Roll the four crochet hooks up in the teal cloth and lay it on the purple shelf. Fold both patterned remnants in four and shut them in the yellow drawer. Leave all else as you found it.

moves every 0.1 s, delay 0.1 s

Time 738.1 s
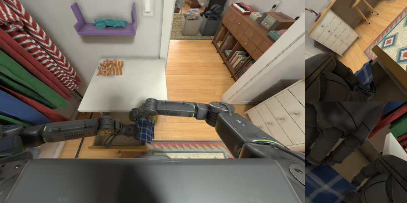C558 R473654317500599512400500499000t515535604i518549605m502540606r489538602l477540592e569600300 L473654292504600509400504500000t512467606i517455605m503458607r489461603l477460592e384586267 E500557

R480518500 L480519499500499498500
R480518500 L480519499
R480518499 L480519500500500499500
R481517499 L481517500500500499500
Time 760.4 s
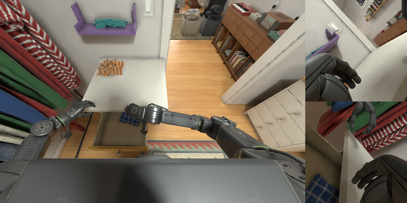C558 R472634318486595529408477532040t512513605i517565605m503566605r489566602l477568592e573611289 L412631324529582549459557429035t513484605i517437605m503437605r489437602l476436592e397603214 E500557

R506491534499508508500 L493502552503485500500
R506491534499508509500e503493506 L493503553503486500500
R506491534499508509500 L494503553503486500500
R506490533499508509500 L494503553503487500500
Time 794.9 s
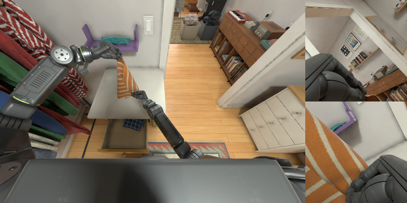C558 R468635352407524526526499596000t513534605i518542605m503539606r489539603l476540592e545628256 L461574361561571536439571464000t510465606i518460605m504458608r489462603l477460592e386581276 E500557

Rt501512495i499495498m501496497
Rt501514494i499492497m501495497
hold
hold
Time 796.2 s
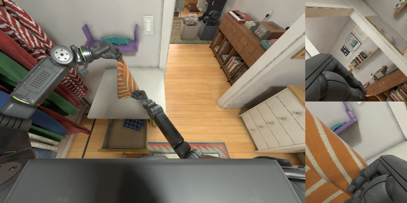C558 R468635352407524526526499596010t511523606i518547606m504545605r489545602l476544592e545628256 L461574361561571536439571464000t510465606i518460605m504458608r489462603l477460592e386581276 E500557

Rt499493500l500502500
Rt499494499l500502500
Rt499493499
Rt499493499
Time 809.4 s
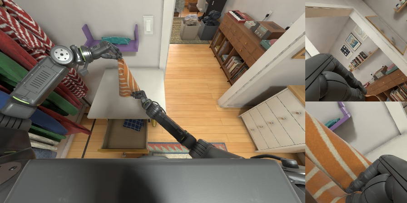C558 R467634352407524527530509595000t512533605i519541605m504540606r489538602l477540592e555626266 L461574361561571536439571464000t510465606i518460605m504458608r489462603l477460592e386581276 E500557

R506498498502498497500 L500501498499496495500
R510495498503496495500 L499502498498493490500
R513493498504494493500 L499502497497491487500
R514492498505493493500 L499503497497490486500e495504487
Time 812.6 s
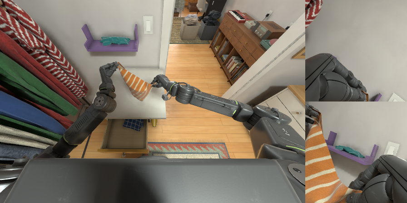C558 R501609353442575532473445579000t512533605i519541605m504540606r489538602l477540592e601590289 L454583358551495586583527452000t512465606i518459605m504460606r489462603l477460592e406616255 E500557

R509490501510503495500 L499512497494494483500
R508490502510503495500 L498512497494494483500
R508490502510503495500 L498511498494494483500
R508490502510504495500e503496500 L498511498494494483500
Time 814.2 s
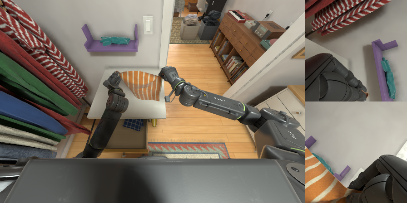C558 R510596357463564567469423557000t512534605i519541605m504540606r489538602l477540592e604590286 L451596357521491597586454477000t512465606i518458606m504461606r489462603l477460592e430627252 E500557

hold
hold
hold
hold
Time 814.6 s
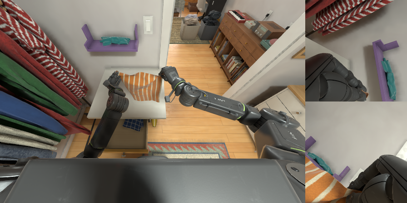C558 R510596357463564567469423556000t512534605i519541605m504540606r489538602l477540592e604590286 L451596357521491597585453478000t512465606i518458606m504461606r489462603l477460592e431627253 E500557

hold
R500501498 L499501499
hold
L499501498
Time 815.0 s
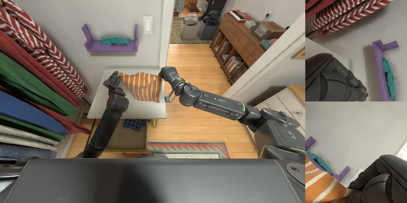C558 R510596357463564567469423556000t512534605i519541605m504540606r489538602l477540592e604590286 L451596357521491597585453477000t512465606i518458606m504461606r489462603l477460592e431627253 E500557

hold
hold
hold
hold
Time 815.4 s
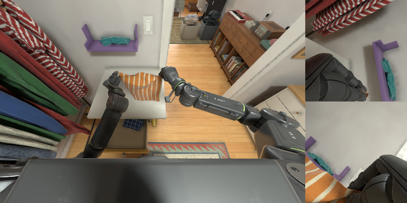C558 R510596357463564567469423556000t512534605i519541605m504540606r489538602l477540592e604590286 L451596357521491597585453477000t512465606i518458606m504461606r489462603l477460592e431627252 E500557

hold
hold
hold
hold
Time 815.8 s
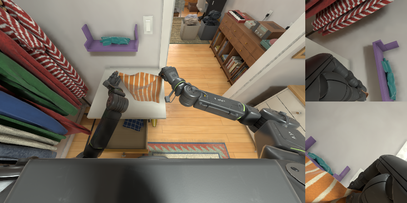C558 R510596357463564567469423556000t512534605i519541605m504540606r489538602l477540592e604590286 L451596357521491597585453477000t512465606i518458606m504461606r489462603l477460592e431627252 E500557

hold
hold
hold
hold
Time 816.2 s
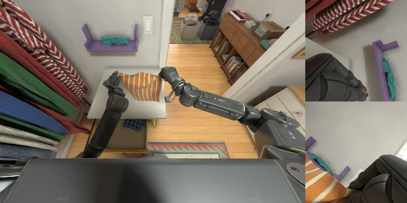C558 R510596357463564567469423556000t512534605i519541605m504540606r489538602l477540592e604590286 L451596357521491597585453477000t512465606i518458606m504461606r489462603l477460592e431627252 E500557

hold
hold
hold
hold
hold
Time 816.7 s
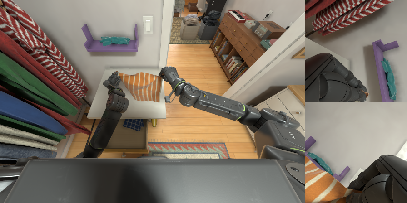C558 R510596357463564567469423556000t512534605i519541605m504540606r489538602l477540592e604590286 L451596357521491597585453477000t512465606i518458606m504461606r489462603l477460592e431627252 E500557

hold
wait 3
R496502498499501499500 L496502501499498500500
R492503497499502499500 L491504504498495501500
R486505496498504499500 L484506508496490501500
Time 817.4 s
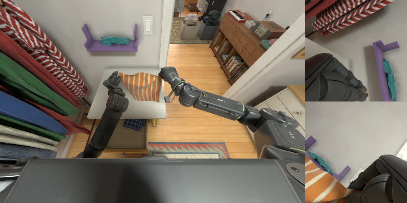C558 R509597357464565567470424557000t512534605i519541605m504540606r489538602l477540592e603590287 L449596357518492598586453480000t512465606i518458606m504461606r489462603l477460592e431627253 E500557

R482507495497505499500 L480507511495486502500
R479507494497506498500e478507516 L477508513494484502500
R479507494497505498500 L477509513494484502500e522499519
R482506495497505498500 L480508510495486502500e524499515
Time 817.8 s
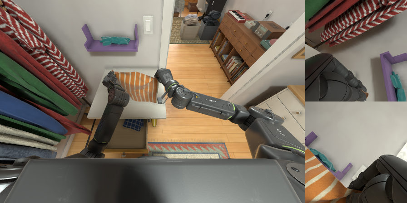C558 R504599356469567567472426561000t512534605i519541605m504540606r489538602l477540592e598593289 L443599361504498600589454495000t512465606i518458605m504461606r489462603l477460592e434627257 E500557

R486505496 L485506507496489501500e522499512
L492504503e514499509
L497502501498497500500e508499506
R499501498500501500500
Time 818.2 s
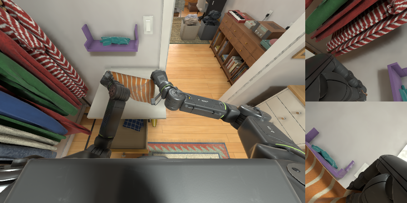C558 R500600355472569567473428564000t512534605i519541605m504540606r489538602l477540592e592595293 L437601364492502600589455508000t512465606i518458605m504461606r489462603l477460592e441627260 E500557

hold
hold
hold
R501500499
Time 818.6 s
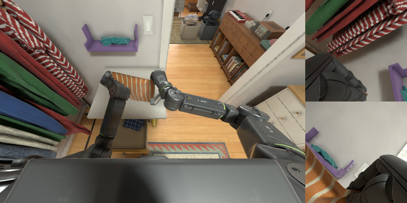C558 R499600354473569567473428564000t512534605i519541605m504540606r489538602l477540592e591596293 L437601364492503600589456509000t512465606i518458605m504461606r489462603l477460592e442627261 E500557

hold
hold
hold
hold
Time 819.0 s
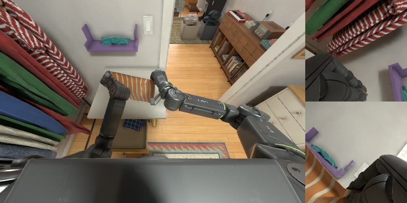C558 R499600354473569567473428564000t512534605i519541605m504540606r489538602l477540592e592596293 L437601364492503600589456509000t512465606i518458605m504461606r489462603l477460592e442627261 E500557

hold
hold
hold
hold
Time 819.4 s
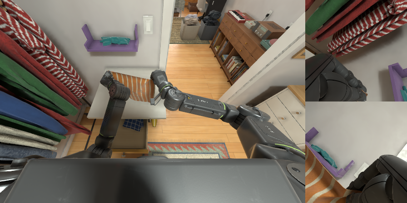C558 R499600355473569567473428564000t512534605i519541605m504540606r489538602l477540592e592596293 L437601364492503600589456509000t512465606i518458605m504461606r489462603l477460592e442627261 E500557

hold
hold
hold
hold
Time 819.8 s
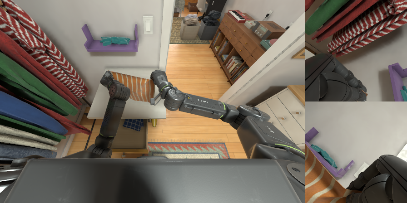C558 R499600355473569567473428564000t512534605i519541605m504540606r489538602l477540592e592596293 L437601364492503600589456509000t512465606i518458605m504461606r489462603l477460592e442627261 E500557

hold
hold
hold
hold
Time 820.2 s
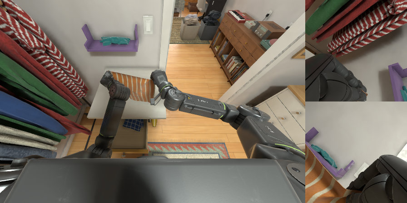C558 R499600355473569567473428564000t512534605i519541605m504540606r489538602l477540592e592596293 L437601364492503600589456509000t512465606i518458605m504461606r489462603l477460592e442627261 E500557

hold
hold
R502502495500499500500 L502501493501501500500
R505502490501497500500 L504502487502502500500
R508503483502496501500 L506503478503504500500
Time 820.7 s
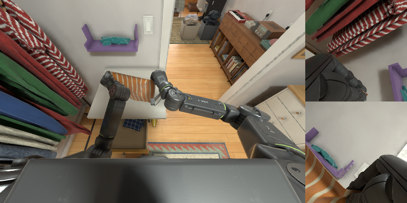C558 R500600354472569567473428564000t512534605i519541605m504540606r489538602l477540592e592596292 L438601363492502600589455508000t512465606i518458605m504461606r489462603l477460592e442627260 E500557

R511504477502495501500 L508504471503505499500
R512505474502494501500 L510505467503506499500
R512505474502493501500 L510505466504506499500
R513506475502493501500 L510505467504506499500
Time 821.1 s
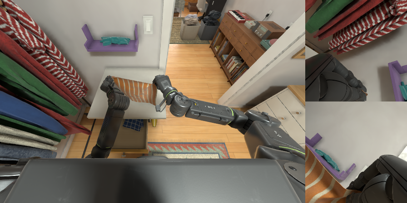C558 R503601347467567566470426560000t512534605i519541605m504540606r489538602l477540592e598596288 L441602354498499600589454501000t512465606i518458606m504461606r489462603l477460592e440629251 E500557

R513506475502494501500 L510505467504506499500
R513506475502494501500e521492480 L510506467504506499500
R512506476502494501500e519492481 L510506469503506499500
R510509487e514493488 L508509481501503498500
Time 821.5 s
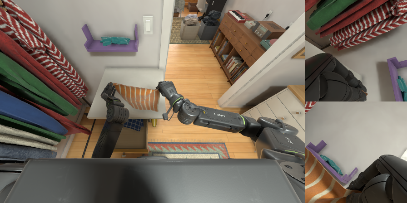C558 R507603338461565565466424556000t512534605i519541605m504540606r489538602l477540592e605595280 L444604343506494600588454492000t512465606i518458606m504461606r489462603l477460592e437629238 E500557

R507512501500499500500 L507512495498499496500
R506516512499501500500 L506515507495496495500
R505517517498502499500 L506516513494495494500
R504517518498502499500 L505517514493495494500
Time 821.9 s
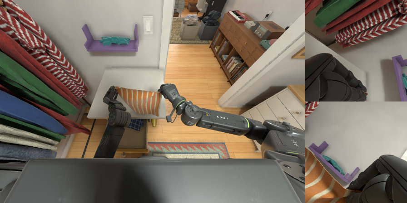C558 R510608340461566564466424556000t512534605i519541605m504540606r489538602l477540592e608594277 L447608342504498600586449496000t512465606i518458606m504461606r489462603l477460592e440629235 E500557

R503516518498502499500 L504516514493496495500
R502515519498502499500 L503515515494497496500
R501515521499502499500 L501514517495498497500
R500514523499502499500 L500514519495499497500
